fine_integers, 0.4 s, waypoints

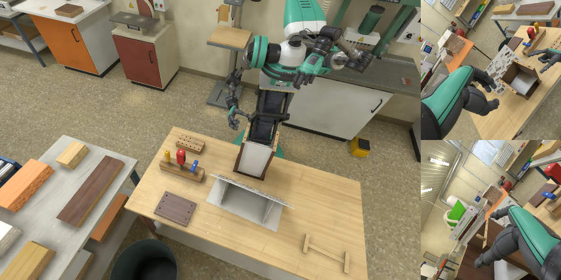R 494 -257 332, 66 75 7, 75 -66 1, 96, tips 15 -12 123, 23 102 126, 6 106 125, -10 40 66, -21 39 60. L 472 -44 604, -1 6 -100, -83 56 4, 22, tips 15 -28 124, 24 -66 126, 7 -65 125, -10 -40 66, -21 -39 59. Base. Camera 1305 -361 1209, -60 -6 -80, -13 99 3
49449,-25693,33224,-16504,-7528,-17720,9600,1536,-1235,12289,2326,10190,12552,645,10618,12545,-987,3995,6587,-2099,3917,5968,47201,-4425,60385,-14602,27568,885,2195,1522,-2841,12425,2424,-6564,12562,659,-6508,12536,-972,-4010,6642,-2098,-3925,5945,0,0,0

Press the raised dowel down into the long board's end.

49483,-25649,33854,-16792,-8232,-17359,9435,1499,-713,12436,2373,9872,12573,646,10084,12547,-993,3984,6583,-2070,3921,5976,47203,-4421,60384,-14603,27568,884,2195,1519,-2848,12426,2433,-6618,12567,657,-6511,12533,-974,-4010,6640,-2159,-3932,5902,3,19,-2
